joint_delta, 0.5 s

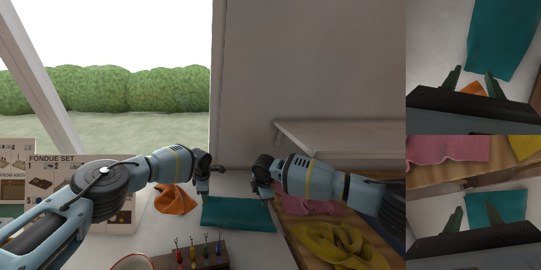R joints 104 34 -98 78 74 -80 136, 589 -263 34, 7 -18 -98, -100 -3 -7, 50. L joints 110 -2 -112 47 108 -67 -48, 602 -13 43, -1 -12 -99, -100 7 0, 55. Torso joints 431. Base. Head 0 29. Camera 192 0 578, 88 0 -48, 0 -100 0

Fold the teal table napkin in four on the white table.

R538533457624446492409504 L573570516625507479553500 B500500500 E499501
